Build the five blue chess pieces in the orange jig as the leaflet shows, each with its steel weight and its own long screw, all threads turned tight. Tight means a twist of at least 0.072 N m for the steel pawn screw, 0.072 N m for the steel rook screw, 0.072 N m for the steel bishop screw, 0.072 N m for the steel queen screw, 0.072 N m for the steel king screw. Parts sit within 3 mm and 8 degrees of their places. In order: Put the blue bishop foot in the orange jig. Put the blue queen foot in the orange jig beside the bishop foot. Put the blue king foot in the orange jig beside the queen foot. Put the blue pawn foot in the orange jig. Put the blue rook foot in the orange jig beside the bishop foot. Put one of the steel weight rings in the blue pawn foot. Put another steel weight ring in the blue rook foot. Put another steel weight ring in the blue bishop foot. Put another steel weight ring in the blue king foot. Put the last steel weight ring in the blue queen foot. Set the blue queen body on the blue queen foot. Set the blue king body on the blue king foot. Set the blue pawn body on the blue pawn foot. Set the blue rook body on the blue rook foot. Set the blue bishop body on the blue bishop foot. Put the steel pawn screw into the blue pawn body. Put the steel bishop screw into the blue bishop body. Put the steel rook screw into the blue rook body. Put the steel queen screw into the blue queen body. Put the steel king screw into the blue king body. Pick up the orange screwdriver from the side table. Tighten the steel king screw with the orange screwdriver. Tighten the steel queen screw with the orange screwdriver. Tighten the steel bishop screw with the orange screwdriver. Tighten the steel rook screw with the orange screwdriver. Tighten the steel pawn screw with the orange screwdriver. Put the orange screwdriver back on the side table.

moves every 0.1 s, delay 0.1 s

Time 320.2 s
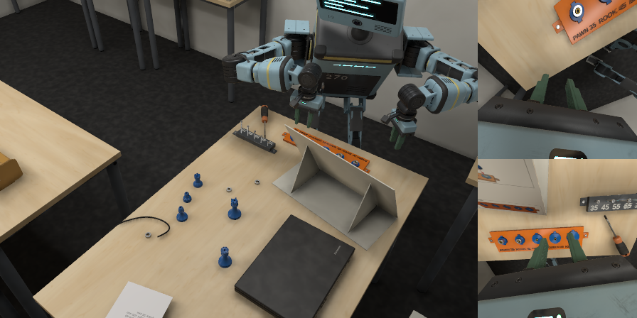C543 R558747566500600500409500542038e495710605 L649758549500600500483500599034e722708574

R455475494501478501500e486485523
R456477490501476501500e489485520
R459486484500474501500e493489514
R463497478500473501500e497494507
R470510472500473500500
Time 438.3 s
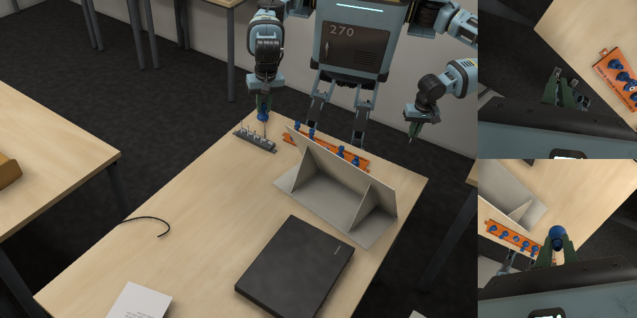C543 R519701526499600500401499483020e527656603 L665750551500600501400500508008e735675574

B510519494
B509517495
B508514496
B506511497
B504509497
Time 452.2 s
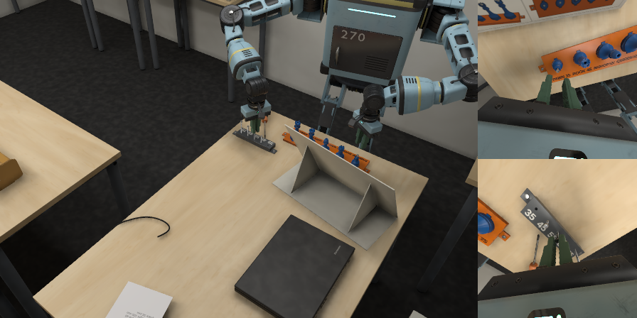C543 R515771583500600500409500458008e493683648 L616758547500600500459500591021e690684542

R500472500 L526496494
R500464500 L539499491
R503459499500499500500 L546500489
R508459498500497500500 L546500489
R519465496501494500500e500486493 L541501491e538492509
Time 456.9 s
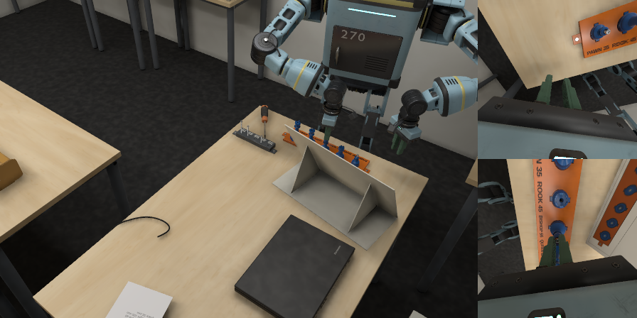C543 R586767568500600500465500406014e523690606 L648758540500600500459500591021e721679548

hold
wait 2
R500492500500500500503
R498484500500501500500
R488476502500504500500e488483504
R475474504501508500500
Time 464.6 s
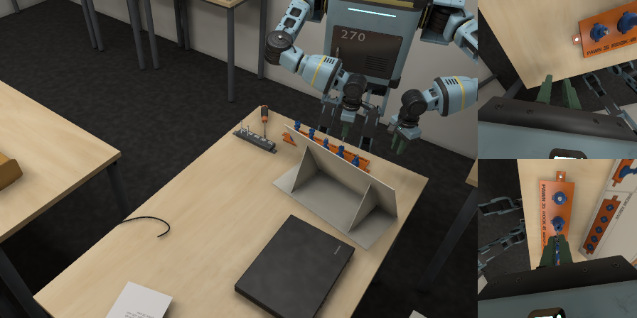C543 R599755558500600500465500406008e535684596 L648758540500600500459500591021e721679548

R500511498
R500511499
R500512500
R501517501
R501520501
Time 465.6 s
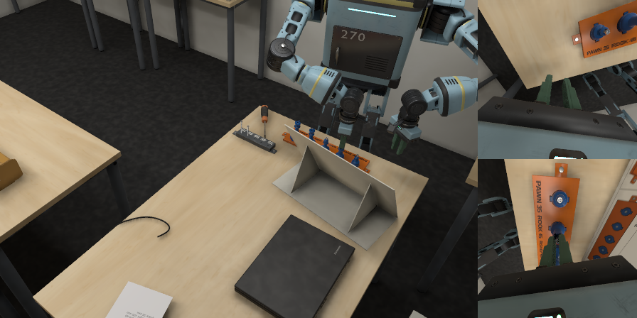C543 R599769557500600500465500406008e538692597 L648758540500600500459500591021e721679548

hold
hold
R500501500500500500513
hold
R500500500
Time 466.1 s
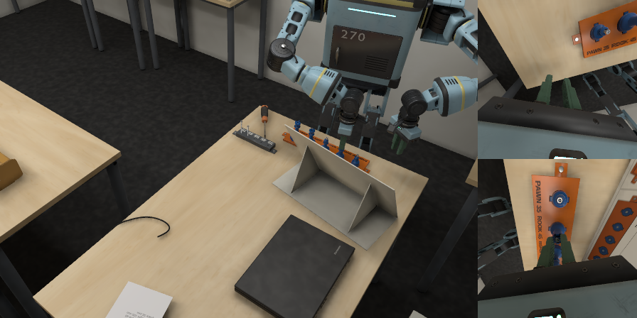C543 R599769557500600500465500406020e539692597 L648758540500600500459500591021e721679548

hold
hold
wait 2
R500492501500500500503
R498482501
R489473503500503500500
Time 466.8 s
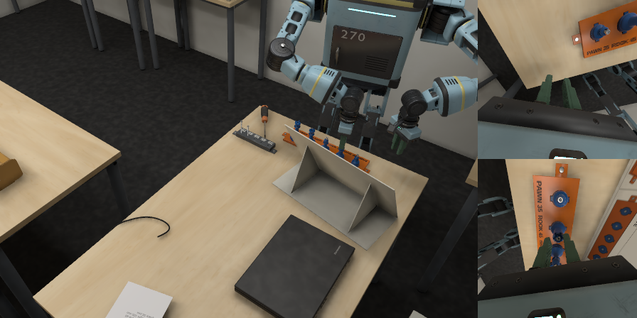C543 R599767558500600500465500406024e538691597 L648758540500600500459500591021e721679548

R478469507500506500500e475479507
R464479511500508500500e466482515
R453491514501511500500
R449499516501512500500
R449500516500512500500
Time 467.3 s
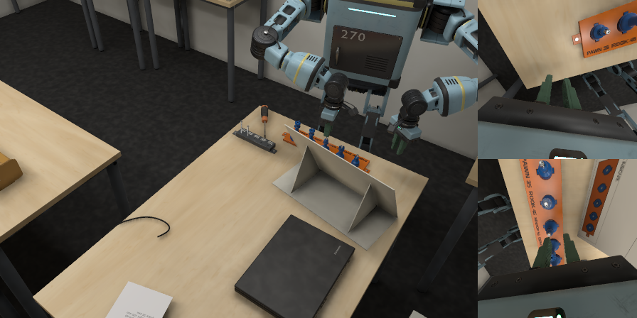C543 R581756563500600500451500413024e523683604 L648758540500600500459500591021e721679548

R449500517500513500500
R449501517501513500500
R449501516501512501500
R449501516500512501500e474492536
R448500516500513500500e476491538
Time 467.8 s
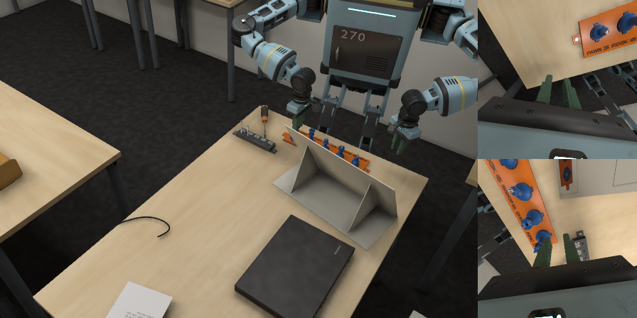C543 R553756573500600500432500427024e504681623 L648758540500600500459500591021e721679548

R449500516501513500500e480493538
R449500515500512500500e483494537
R448501516500512500500e486494537
R449501517501513500500e488494536
R450500515500512501500
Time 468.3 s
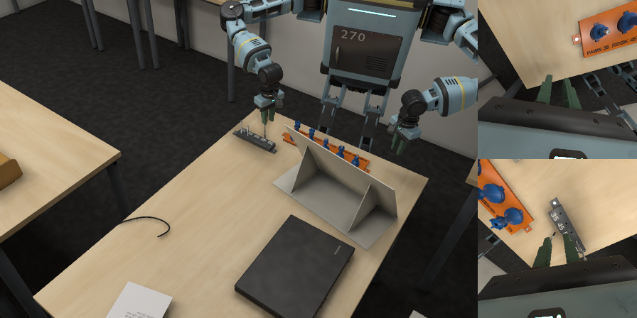C543 R524756582501600500416500445024e493677644 L648758540500600500459500591021e721679548

R458509514501510501500
R469515510500508500500
R483517506500504500500
R494514502
R500508500
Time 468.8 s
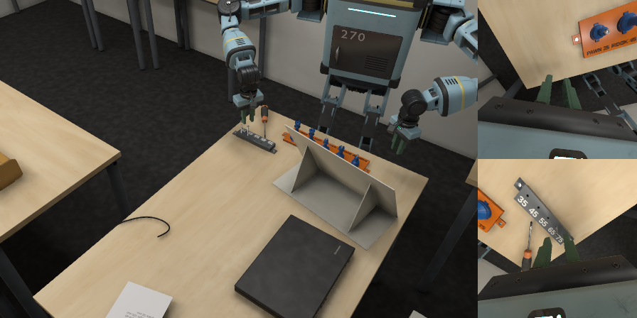C543 R507762588500600500409500458024e490677656 L648758540500600500459500591021e721679548

hold
hold
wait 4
R501505501
R502511501
R502512501
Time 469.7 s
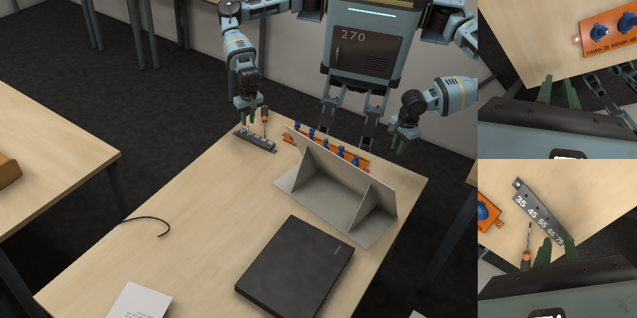C543 R508764588500600500409500458024e490678655 L648758540500600500459500591021e721679548

R501509501
R500505500
hold
hold
R500500500500500500476
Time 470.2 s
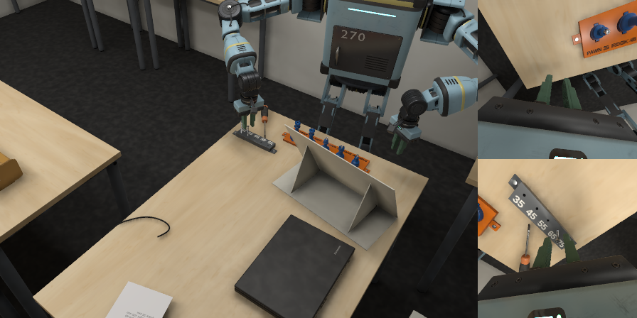C543 R508768588500600500409500458024e491680654 L648758540500600500459500591021e721679548

hold
hold
hold
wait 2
R500492500
R500483500
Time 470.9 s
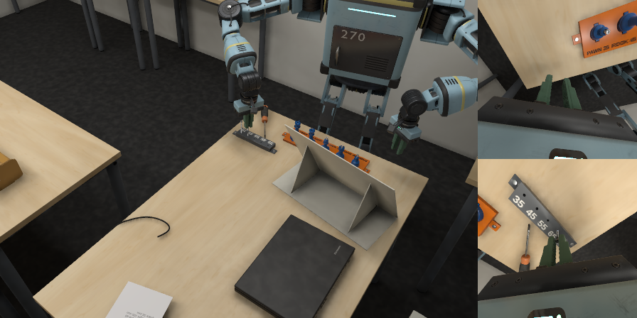C543 R508768588500600500409500458008e491680654 L648758540500600500459500591021e721679548

R499472500
R500464501
R503459500500499500500e497482506
R508459498500497500500
R521465496501493500500
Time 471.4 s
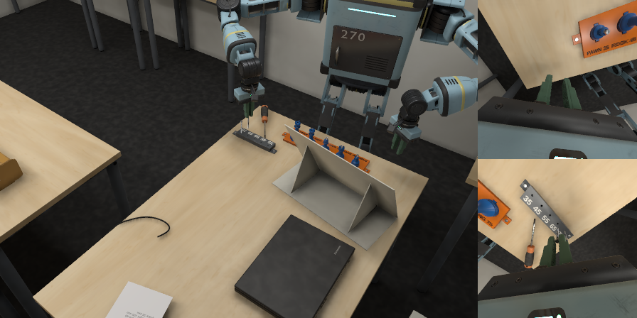C543 R509752588500600499410500457008e489674658 L648758540500600500459500591021e721679548

R533474495501488500500
R543485493500485500500
R548494492500483500500
R550499493500482500500
R551500492500482499500e510501465
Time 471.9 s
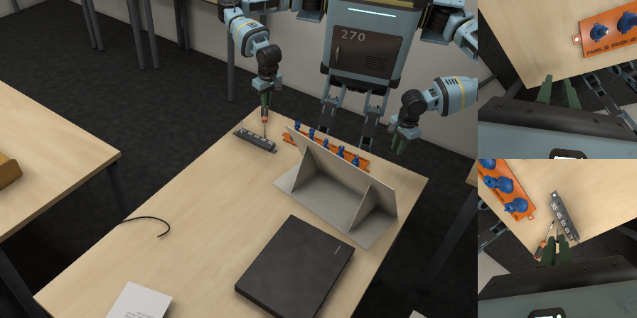C543 R528740585500600500422500438008e491671649 L648758540500600500459500591021e721679548

R551500492500482499500e513500463
R551499492500482500500e516502461
R551500493500482500500e520503461
R550501493500483500500e522504462
R544501493500485499500e522504466
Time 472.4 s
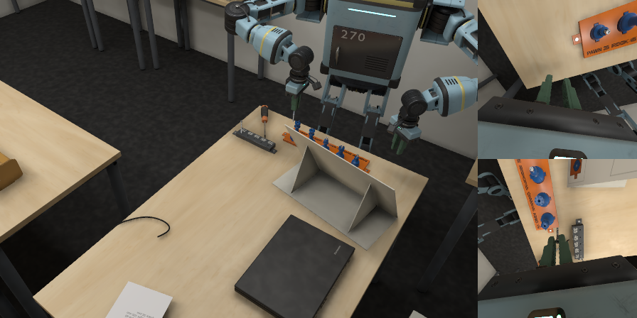C543 R556740580500600500448500415008e499672629 L648758540500600500459500591021e721679548

R536505495500488499500
R521507497499493499500
R508508499499497500500
R502507500500499500500
hold
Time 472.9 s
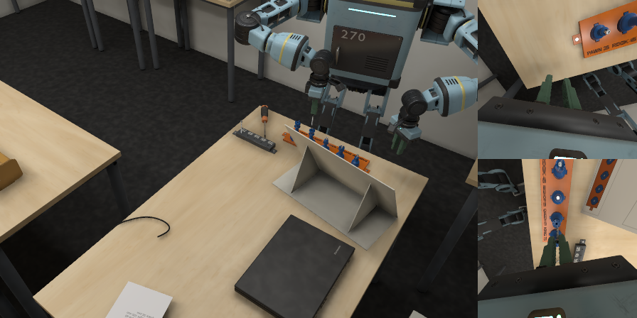C543 R572743578500600500465500406008e507675617 L648758540500600500459500591021e721679548

hold
hold
hold
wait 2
R501505500
R502510500
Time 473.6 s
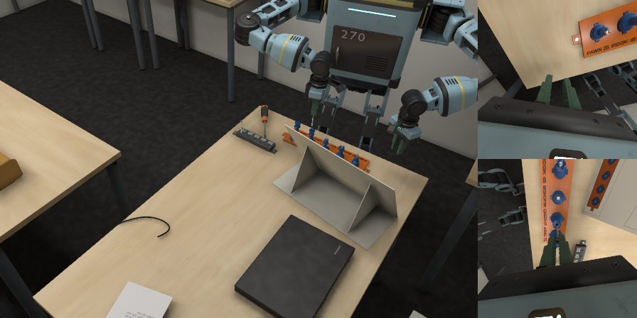C543 R572744578500600500465500406008e508675616 L648758540500600500459500591021e721679548

R502511501
R501511500
R500511500
R500512500
R500517500
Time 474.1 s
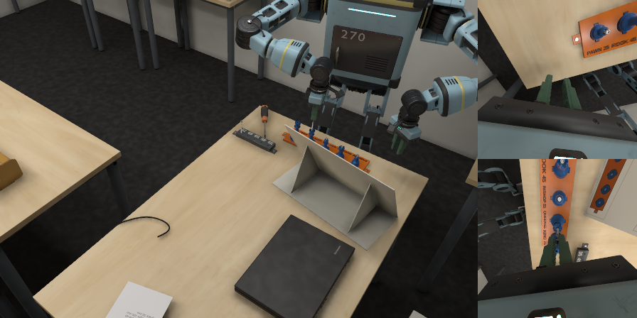C543 R572750578500600500465500406008e509679616 L648758540500600500459500591021e721679548

R500522500
R500523500
R500521500
R500516500
R500511500
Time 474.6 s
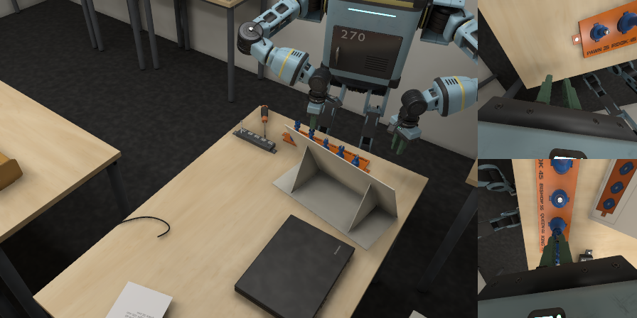C543 R572761578500600500465500406008e510685616 L648758540500600500459500591021e721679548

R500508500
R500506500
hold
hold
R500501501500500499513
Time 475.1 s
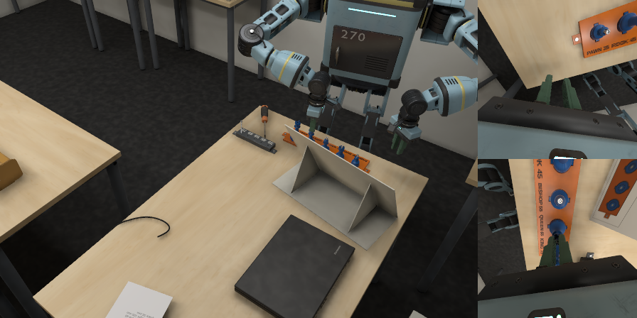C543 R572764578500600500465500406008e511687616 L648758540500600500459500591021e721679548

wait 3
R500500500
hold
hold
R499493500500500500503
R496485501500501500500e496488500
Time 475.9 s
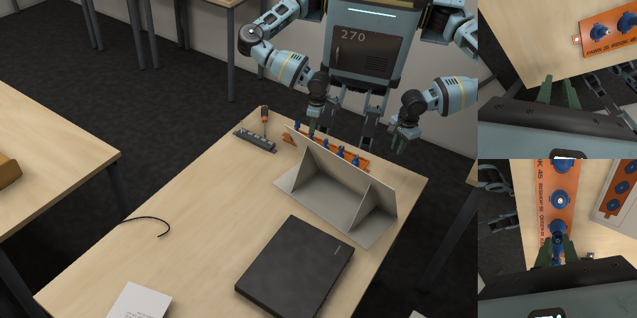C543 R572764578500600500465500406021e511687617 L648758540500600500459500591021e721679548

R484481503500507500500
R469483506500513501500
R458489508501517500500
R452497509501520500500
R450501510500521500500
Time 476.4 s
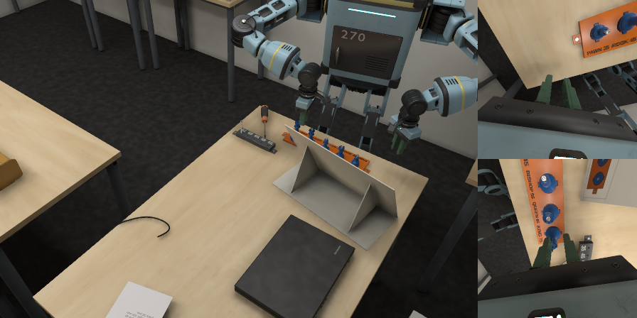C543 R560756580500600500450500414024e502681625 L648758540500600500459500591021e721679548

R450501510500521500500
R450500510500521500500e485491536
R449500509500521501500
R449500509501521501500
R450501510501521500500
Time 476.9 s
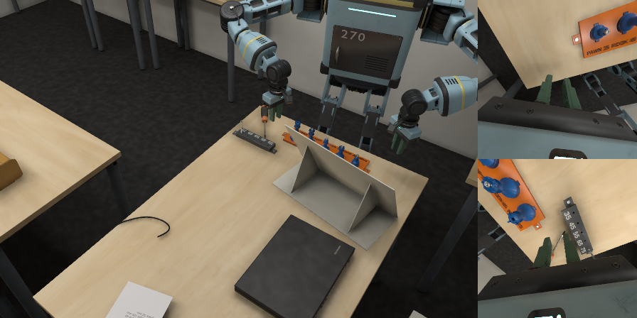C543 R532756586500600499419500441024e492677646 L648758540500600500459500591021e721679548

R450501510500521500500
R451501510500520500500
R457504508500518501500
R467508506500514501500
R481511504500508500500
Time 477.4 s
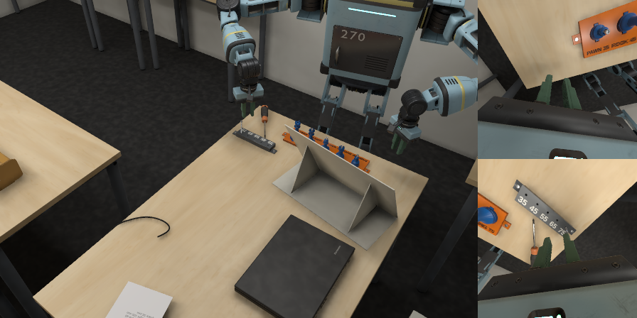C543 R506757592500600500403500476024e489676661 L648758540500600500459500591021e721679548

R493511502500503500500
R499507500
hold
hold
hold
hold
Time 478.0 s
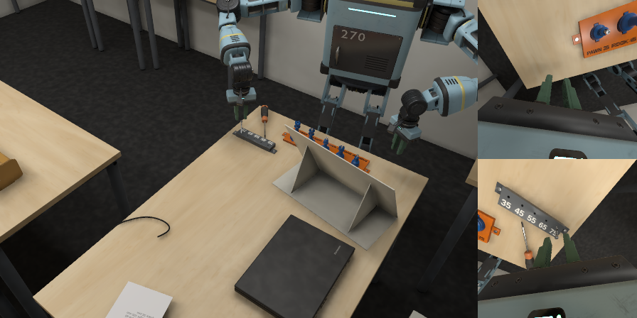C543 R501761593500600500401500483024e489677662 L648758540500600500459500591021e721679548

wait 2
R501505501e500498498
R502511503
R502511502
R501509500
R500505500
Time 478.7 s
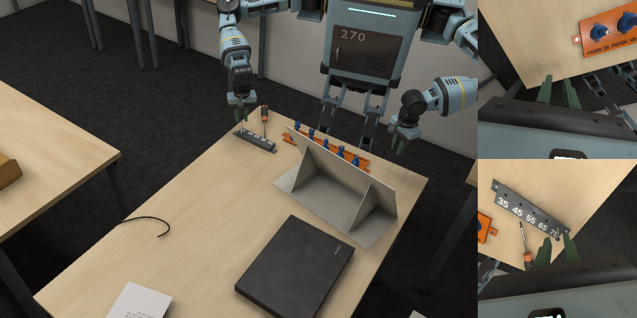C543 R501765593500600500401500483024e489677661 L648758540500600500459500591021e721679548

R500502500
hold
hold
R500500500500500500476
hold
hold
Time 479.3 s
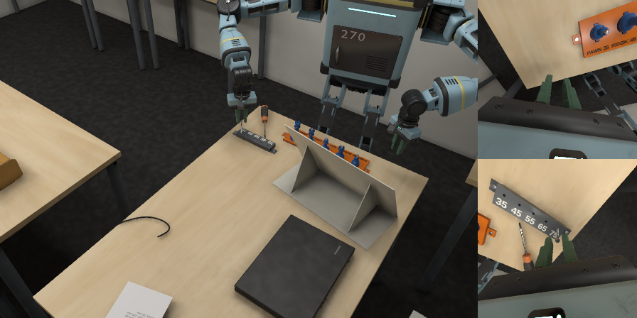C543 R501766593500600500401500483012e489678661 L648758540500600500459500591021e721679548

hold
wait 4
R500492500
R501483500
R504472499500498500500
R511465499500495500500
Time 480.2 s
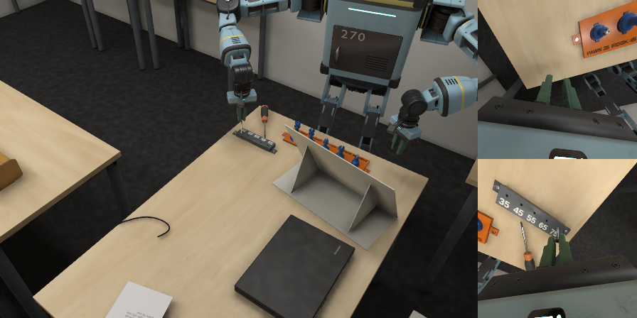C543 R501762593500600500401500483008e489676662 L648758540500600500459500591021e721679548

R525469498500490500500
R540479497501484500500
R548485495501481500500
R550487494500481500500e502497477
R550488495500480500500e503496474
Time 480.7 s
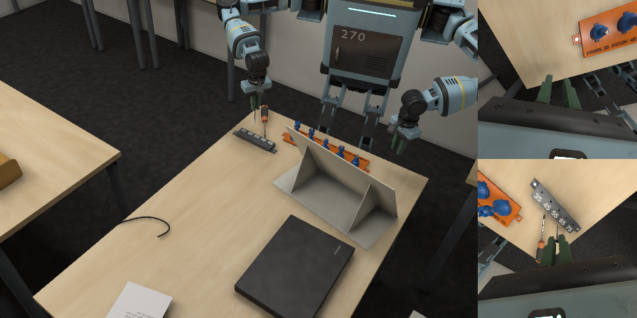C543 R518748592500600500408500461008e489674659 L648758540500600500459500591021e721679548

R550488496500480499500e506499471
R550488496500480499500e508500468
R549489496500481500500e510499465
R544490496500483500500
R537491497500486499500
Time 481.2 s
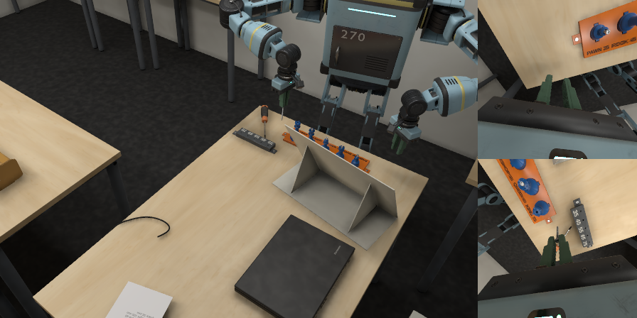C543 R545742589500600500429500430008e493673642 L648758540500600500459500591021e721679548

R526494498500490499500
R515496498500494500500
R507498499500497500500
hold
hold
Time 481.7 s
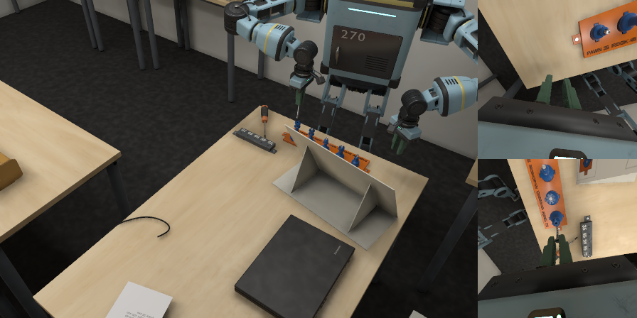C543 R558739588500600500442500419008e497672632 L648758540500600500459500591021e721679548

hold
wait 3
R501504501
R503509501
R503511500
R502511500
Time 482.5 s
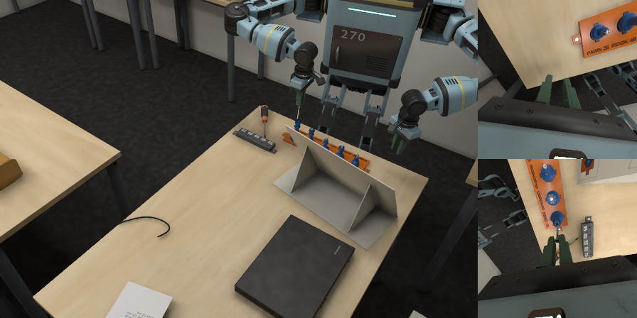C543 R559740588500600500442500419008e498674632 L648758540500600500459500591021e721679548

R501510500
R500509500
R500514500
R500519500
R500522500
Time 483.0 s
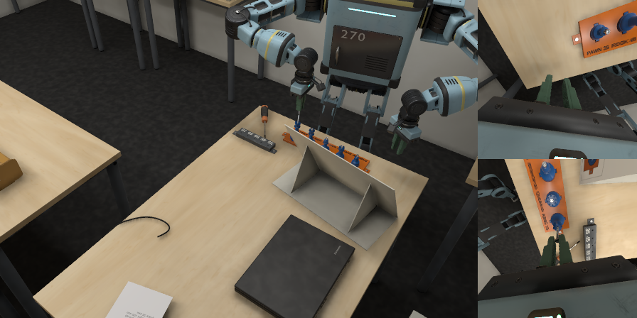C543 R559747588500600500442500419008e498677631 L648758540500600500459500591021e721679548

R500523501
R500521501e502507499
R500518500
R500513500
R501509500
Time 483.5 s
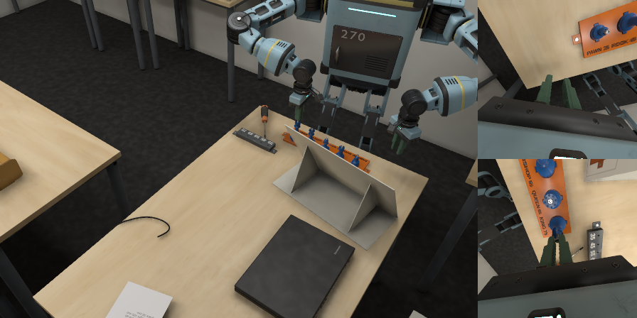C543 R559758588500600500442500419008e500682630 L648758540500600500459500591021e721679548

R500506500
R500505500
R500503500
hold
R500501501500500499500
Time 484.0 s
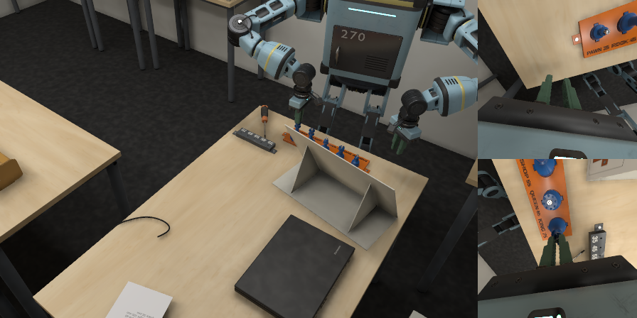C543 R559762588499600500442500419008e500684630 L648758540500600500459500591021e721679548

hold
hold
R501501500500500500513
hold
hold
